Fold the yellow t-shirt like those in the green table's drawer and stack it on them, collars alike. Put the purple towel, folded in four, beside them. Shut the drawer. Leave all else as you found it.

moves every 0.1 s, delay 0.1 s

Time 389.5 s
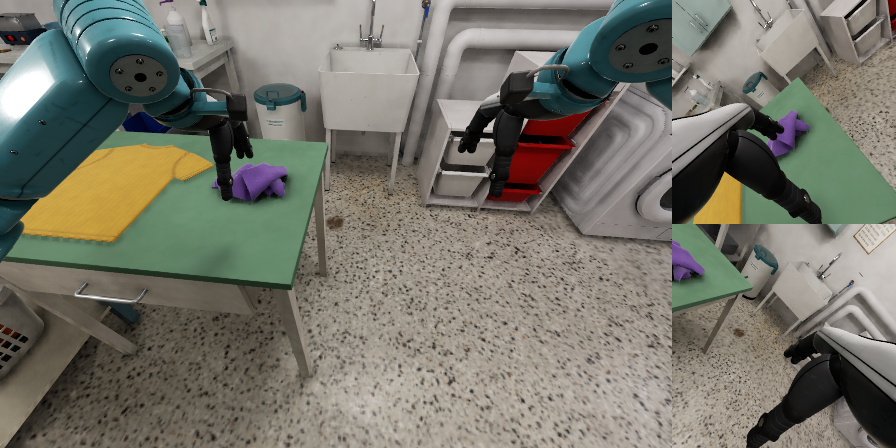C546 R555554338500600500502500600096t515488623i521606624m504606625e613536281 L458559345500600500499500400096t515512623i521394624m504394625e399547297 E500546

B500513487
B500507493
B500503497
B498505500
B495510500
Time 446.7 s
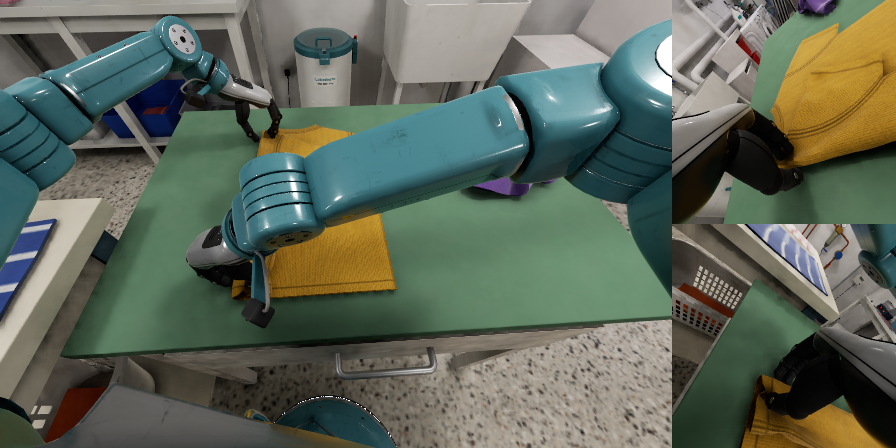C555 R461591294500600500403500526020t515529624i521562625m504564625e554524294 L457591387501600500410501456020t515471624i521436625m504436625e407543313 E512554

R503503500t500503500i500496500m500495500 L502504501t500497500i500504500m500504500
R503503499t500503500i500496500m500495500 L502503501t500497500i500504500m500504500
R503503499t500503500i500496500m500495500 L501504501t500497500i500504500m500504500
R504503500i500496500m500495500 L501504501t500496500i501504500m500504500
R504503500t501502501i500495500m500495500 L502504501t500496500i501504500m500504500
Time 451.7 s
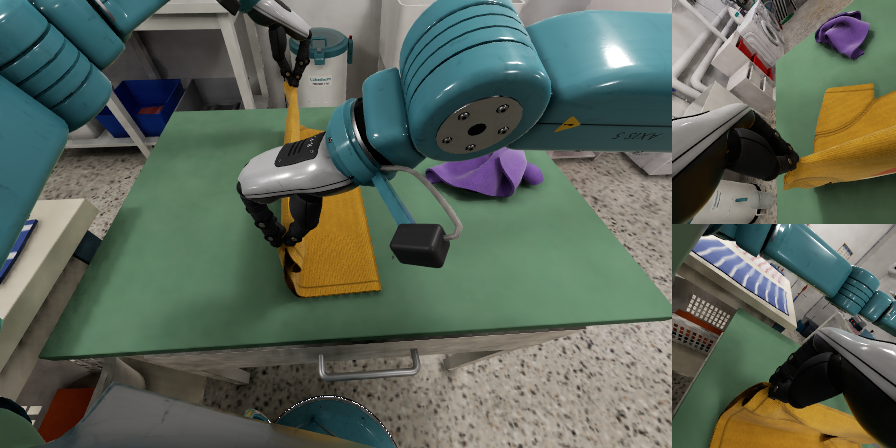C555 R483561295483599499405484526000t515538625i522550626m506552627e587522286 L478561388495600500410495456000t514456623i521452625m505454624e427527318 E512554

B515448501
B514452500
B511461500
B507474500
B503490500
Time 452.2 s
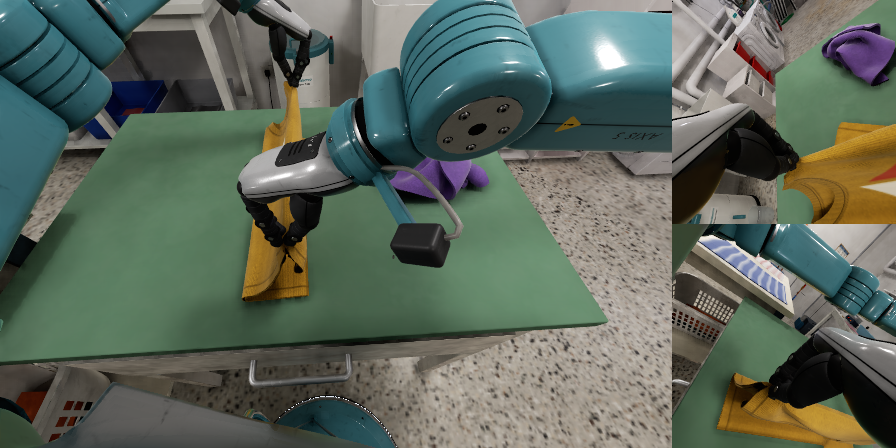C555 R483561295483598499405483526000t515538625i522550626m506552627e586522286 L478561388494600500410495456000t514456623i521452625m505454624e426526318 E512554

hold
hold
hold
hold
hold
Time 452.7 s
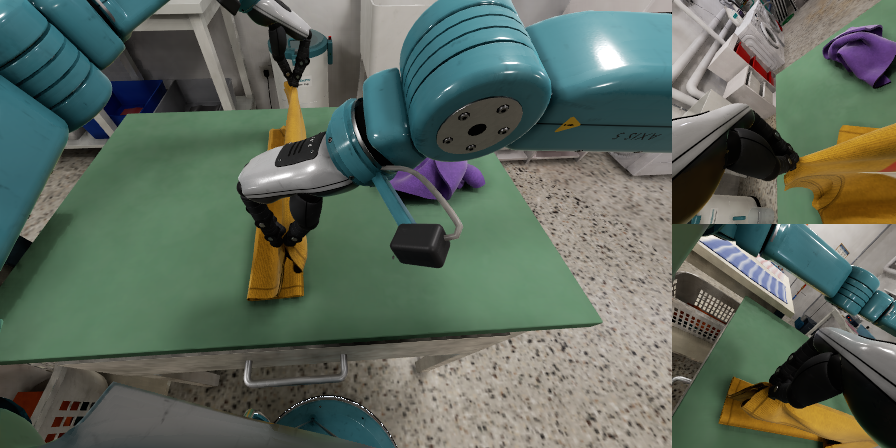C555 R483561295483599499405484526000t515538625i522550626m506552627e586522286 L478561388494600500410495456000t514456623i521452625m505454624e427526318 E512554

hold
hold
hold
hold
hold
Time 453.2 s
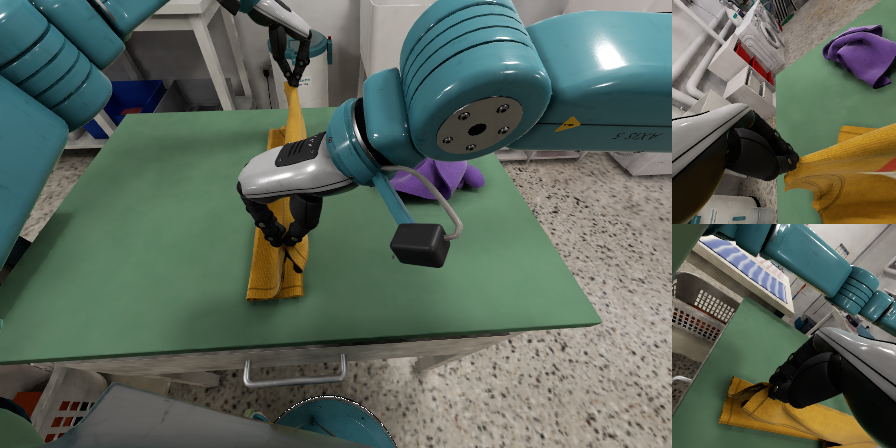C555 R483561295483599499405484526000t515538625i522550626m506552627e587522286 L478561388494600500410495456000t514456623i521452625m505454624e427527318 E512554

hold
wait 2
R504504500500500501500 L504504500
R508509500500499502500 L508508500500501501500
R512513500500498504500 L512512500500502502500
R515515500500499505500 L514515501
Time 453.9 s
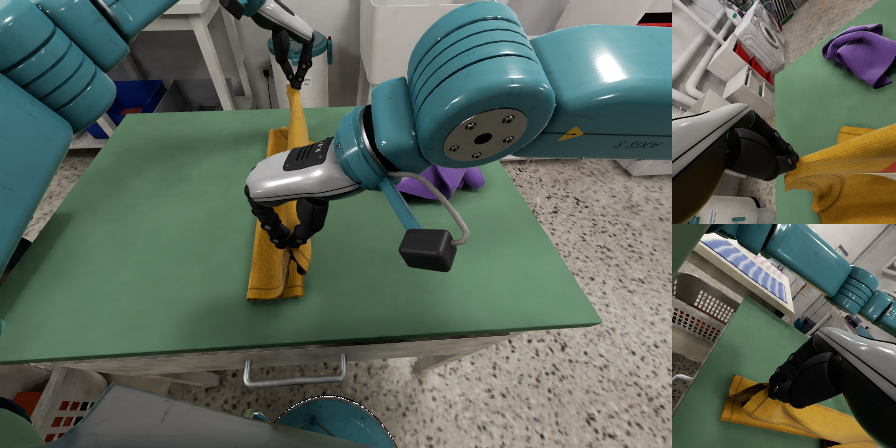C555 R485563295481598499405482525000t515538625i522550626m506552627e591526285 L481563388494600500410494457000t514456623i521452625m505454624e430528319 E512554

R516516501500499505500 L514516501499502501500
R515516501500498504500 L514516500499502502500
R515517500500498504500 L515516500500502502500
R514517500500498504500e518511488 L514517501500502502500
R511514500500499504500e513483490 L513517501
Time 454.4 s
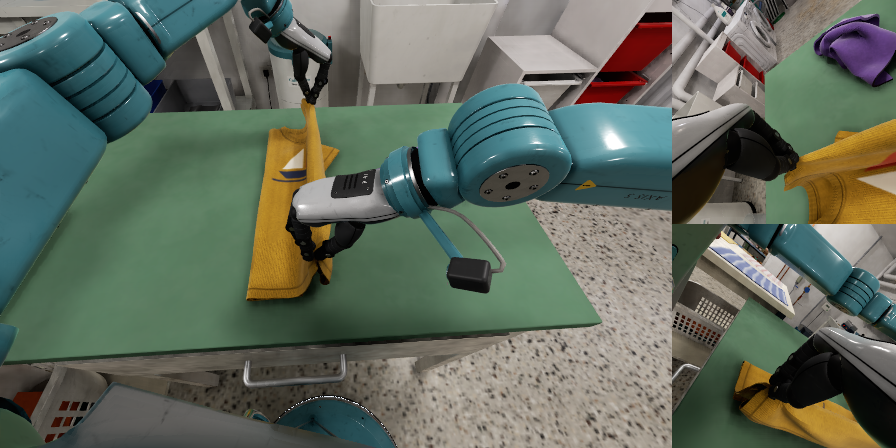C555 R493572295472596499406473522000t515538625i522550626m506552627e601536279 L488572388490600499409491460000t514456623i521452625m505454624e438531320 E512554

R506507500e506474494 L512515500500501501500
Re501486498 L507510500500501501500
hold
hold
hold
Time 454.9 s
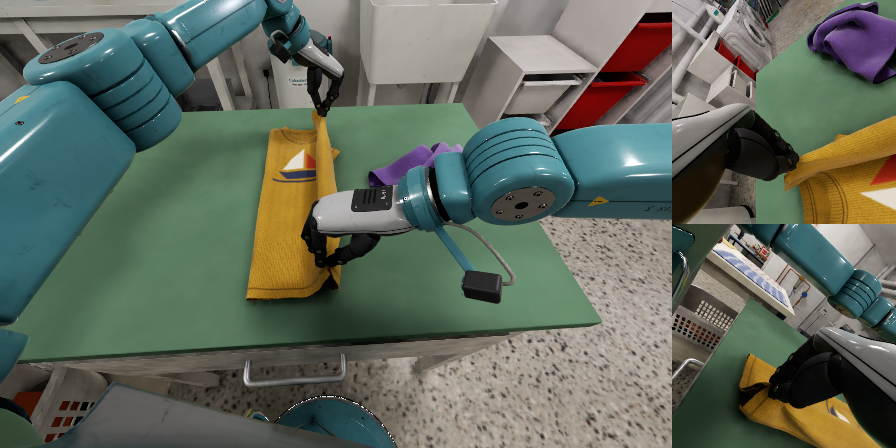C555 R495575295470595499407471522000t515538625i522550626m506552627e603529278 L492578389489599499408489462000t514456623i521452625m505454623e442533320 E512554

L500499500
hold
hold
R503504501499502501500 L502502500
R506508501498505501500 L504505500
R509511500497508502500 L507509501
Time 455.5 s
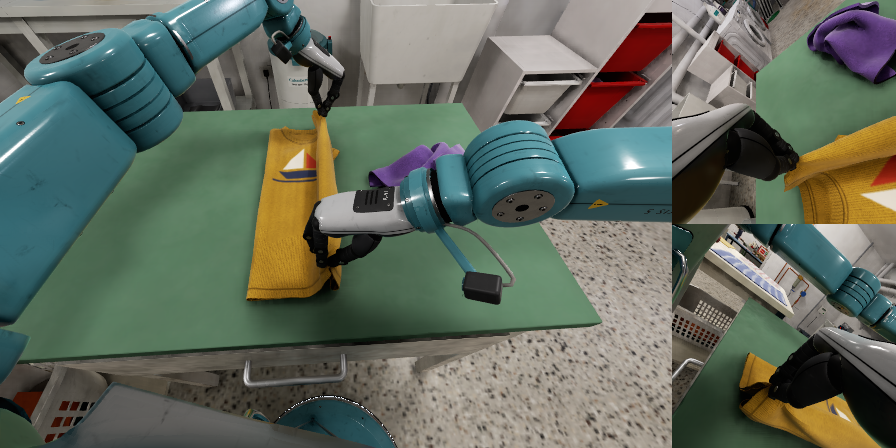C555 R496577295469595498408470525000t515538625i522550626m506552627e604530277 L493578389489599499408489461000t514456623i521452625m505454623e443533320 E512554

R510513500497509502500 L507510501501500499500
R511515501497508502500 L507511500
R510515501498506501500 L507512500
R509516500 L508513501
R508516501 L507513501
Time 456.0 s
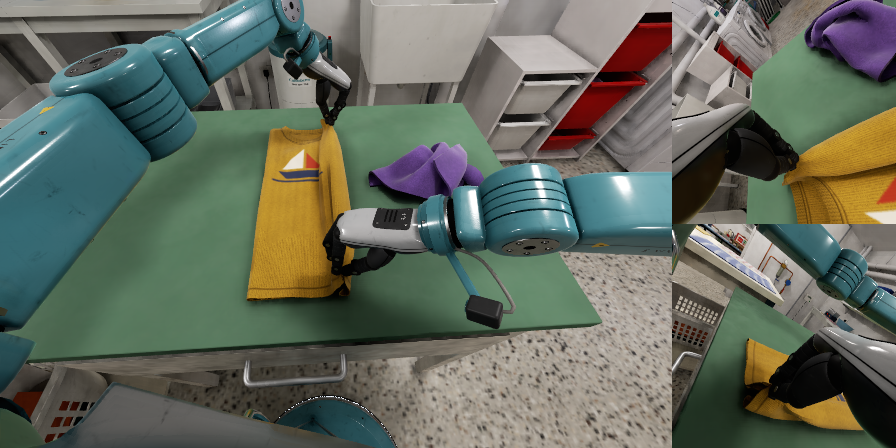C555 R502584295466594498413469538000t515538625i522550626m506552627e609537272 L497585389490599500408490461000t514456623i521452625m505454624e447537319 E512554

R506512501 L505510500
R504508500 L503507500
R502503500
hold
R500500500
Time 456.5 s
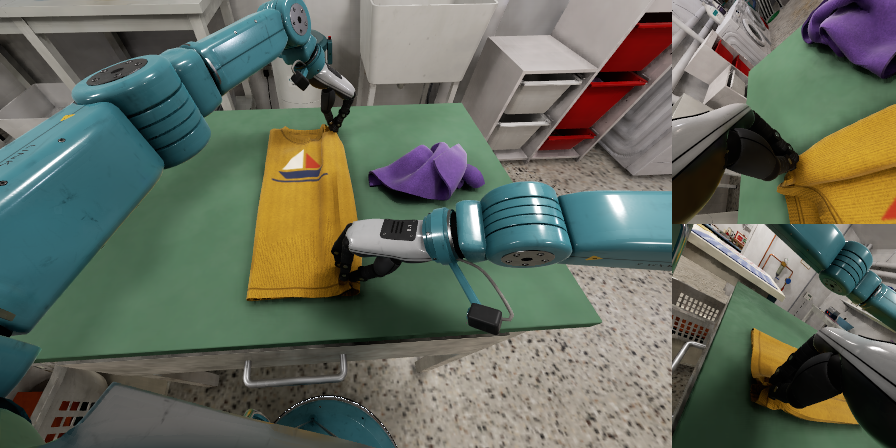C555 R504588295466594498413469538000t515538625i522550626m506552627e610539271 L499588389490599500408490461000t514456623i521452625m505454624e449538319 E512554

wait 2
R502501500 L502501500500498499500
R504501500 L504502500500496498500
R505501501 L504502499500495498500
R505501500 L503502499500495498500
R503501500 L502502500
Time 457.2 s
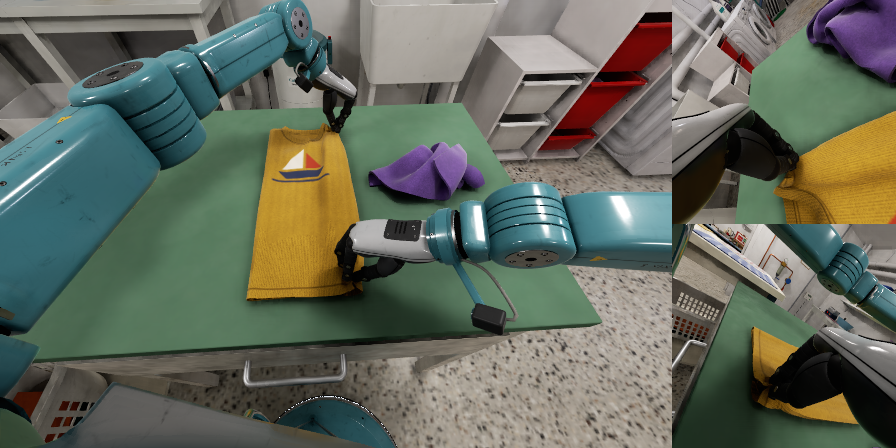C555 R505589296466594498413469538000t515538625i522550626m506552627e612538269 L500588389492600499410493456000t514456623i521452625m505454624e446539319 E512554

L501501500
hold
hold
hold
hold
R501499500499501501500t504528488i498483492m499488494 Lt504477489i498515492m500504497
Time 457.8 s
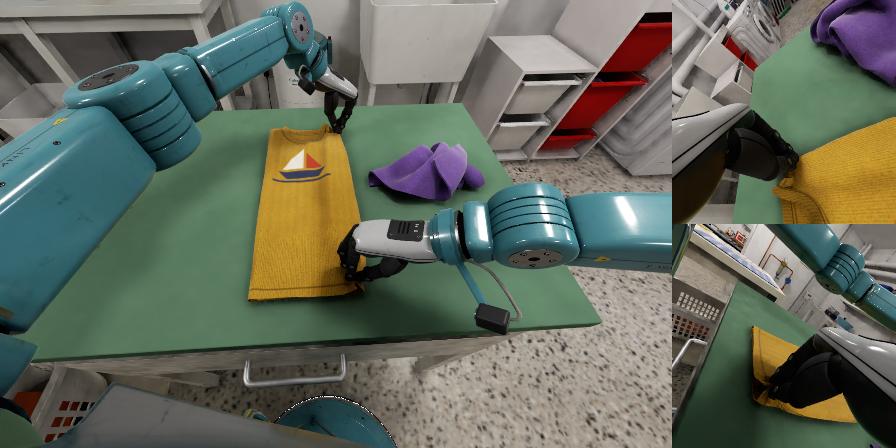C555 R506589295466594498413469537000t515538625i522550626m506552627e612538269 L501589389493600499411493455000t514456623i521452625m505454624e445539319 E512554

R502498500t502514494i499495497m499498496 L501500500501499499500t503492495i499503497m499495500
Rt501498499i500506499m499510500 Lt501509501i500490501m499485502
Rt501491500i500509499m500511500 Lt501516502i501486501m500486502
Rt501489500i500514499m500511499 Li500488500m500491501
Ri500511501m500505499 Lm500493501
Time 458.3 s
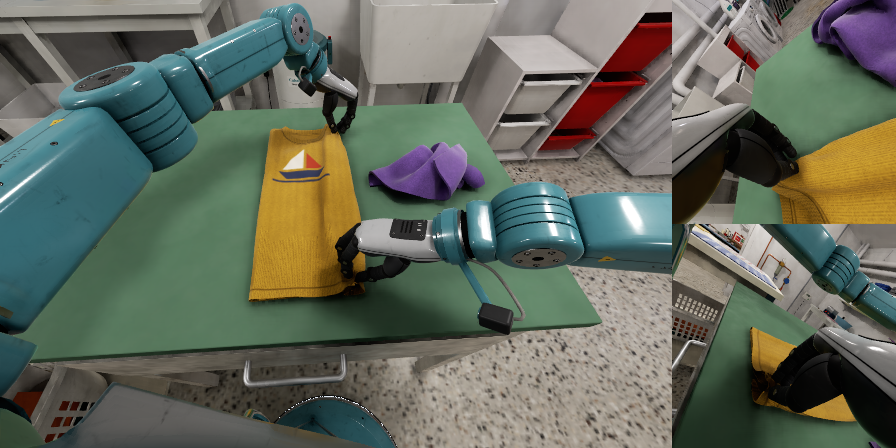C555 R506588295465594498413469539015t515531624i521560625m504563626e612538269 L501589389494600500411494454013t515467625i522439626m504440625e444540319 E512554

Rt500497500i500505501
hold
Rt500501500i500499500 Lm500499500
hold
R504500501500502498500 L503500499500497499500
R509501501500504495500 L508500497500494497500
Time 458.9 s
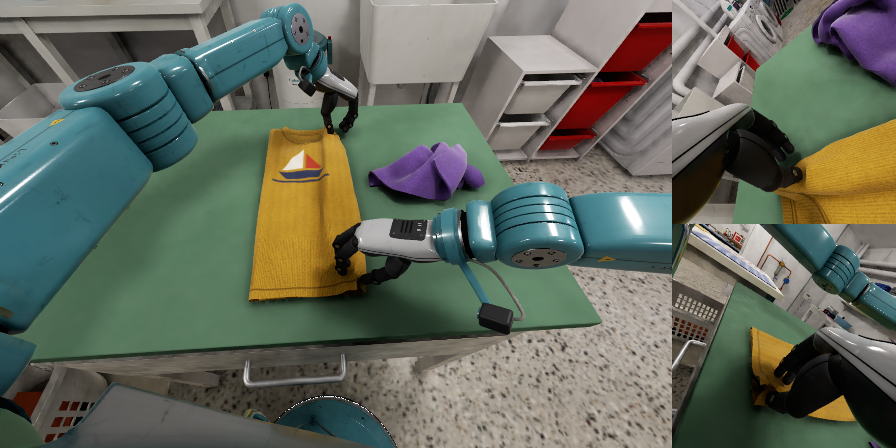C555 R506588295466594498413469539021t515529624i521565625m504565625e613538268 L501589389494600500412495454020t515470625i521436625m504436626e444540319 E512554

R513501502499505494500e504491496 L511500495500491496500e488499501
R516500502498506493500 L513500494501489496500
R518499503498507493500 L515499493501489497500
R517497504499508494500 L515497492500491498500
R512493506499510494500 L511493493500492500500
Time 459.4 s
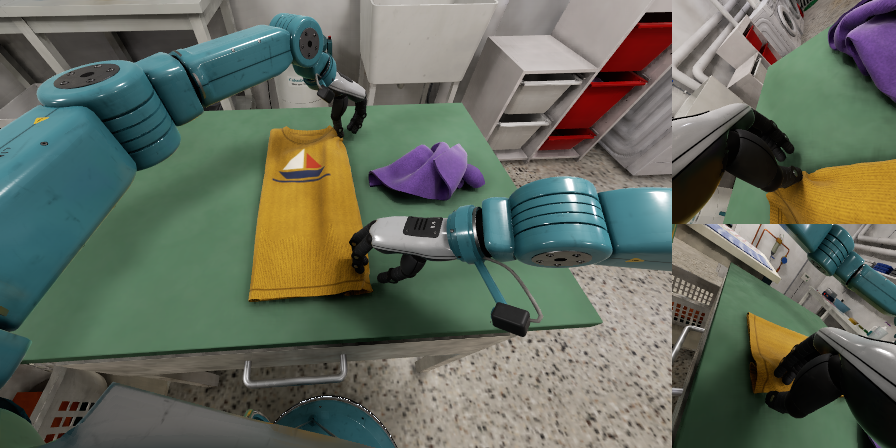C555 R515588297476597499415480549021t515529624i521565625m504565625e616534265 L508588385500600500421500439020t515471625i521436625m504436625e439539320 E512554

R506488508499511493500 L505489494500493500500
R502485509499511493500 L500486494500495500500
R499484508499511493500 L498485494500496500500
R498483509500511494500 L498485494500497500500
R498483509500510494500 L498485495500497500500
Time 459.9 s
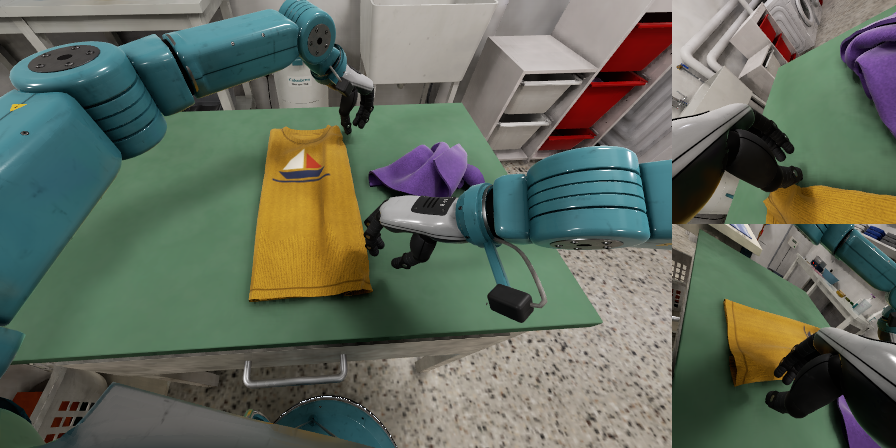C555 R517581301488599500425491566021t515529624i521565625m504565625e612527269 L510582382500600500428500431020t515471625i521436625m504436625e436534320 E512554

R499483509499510493500 L498484495500496500500
R499484509499510493500 L498485495500496500500
R498487507500508495500 L498488496500497500500
R499491504500505497500 L498492497e498492500
R500496503500503498500
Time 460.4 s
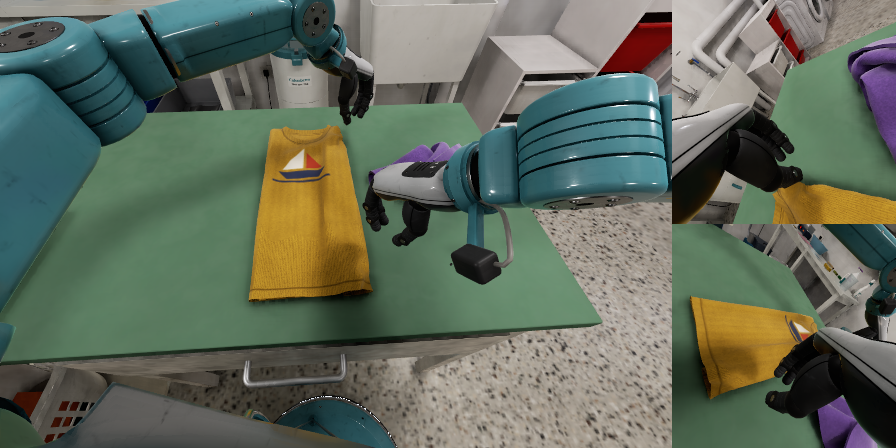C555 R517573305499600501437499578021t515529624i521565625m504565625e605519273 L509574379500600500432500426020t515471625i521436625m504436625e433530319 E512554

hold
R500500500500500500500
L501500500
hold
B493499509
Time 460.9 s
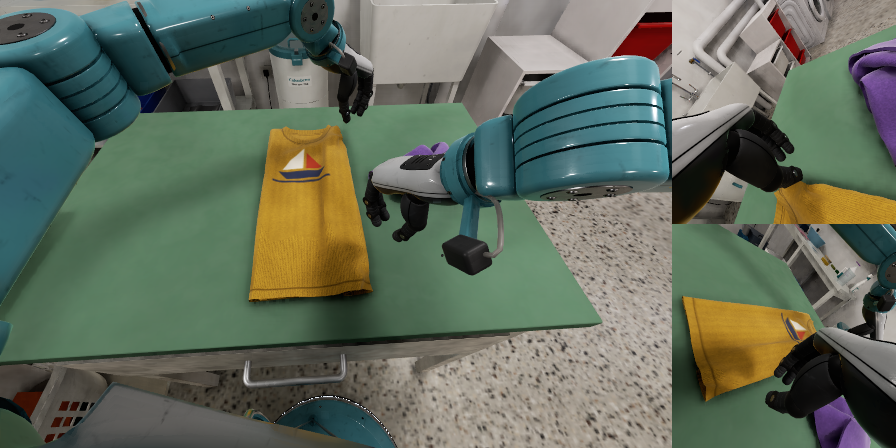C555 R517572306500600500439500579021t515529624i521565625m504565625e605518274 L509574379500600500432500426020t515471625i521436625m504436625e433529319 E512554

B480497525
B466494542
B457491554
B454490558
B457491555
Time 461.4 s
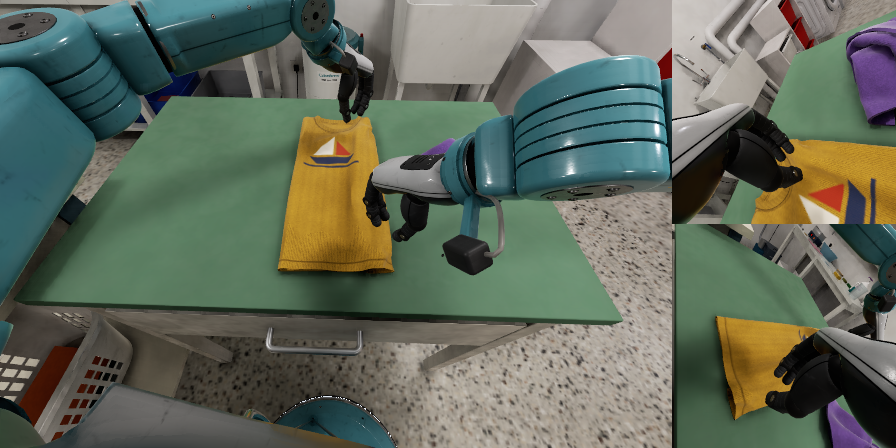C555 R517572306500600500438500579021t515529624i521565625m504565625e603518274 L509574379500600500432500426020t515471625i521436625m504436625e431529315 E512554

B465492544
B477495529
R501501501
hold
L500502502
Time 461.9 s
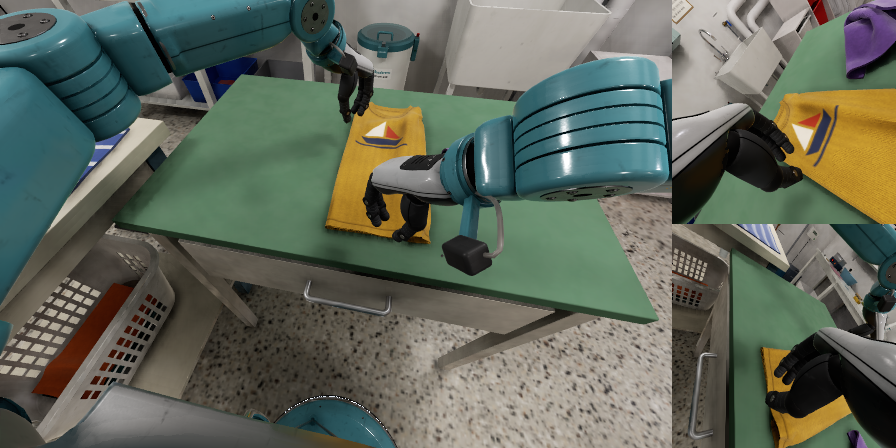C555 R517572306500600501438500579021t515529624i521565625m504565625e605518274 L509574379500600501432500426020t515471625i521436625m504436625e433529320 E512554

hold
hold
hold
hold
E491496
